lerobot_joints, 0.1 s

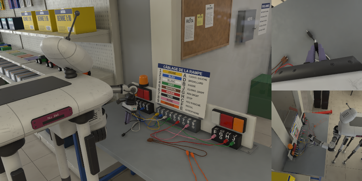R joints -79 104 90 112 -109 -99 156, 606 182 80, -26 4 -96, 14 99 0, 12. Torso joints 636. Base. Camera -255 -865 800, 63 69 -35, 72 -69 -6
{"j1.pos": -78.7, "j2.pos": 103.7, "j3.pos": 90.4, "j4.pos": 111.6, "j5.pos": -108.9, "j6.pos": -98.8, "j7.pos": 155.9, "grip.pos": 11, "t1.pos": 635.7, "forward.pos": 0.0, "left.pos": 0.0, "turn_left.pos": 0.0}

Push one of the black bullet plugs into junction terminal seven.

{"j1.pos": -75.2, "j2.pos": 105.5, "j3.pos": 89.9, "j4.pos": 107.1, "j5.pos": -115.6, "j6.pos": -98.1, "j7.pos": 138.6, "grip.pos": 0, "t1.pos": 636.2, "forward.pos": 0.1, "left.pos": 0.0, "turn_left.pos": 0.0}
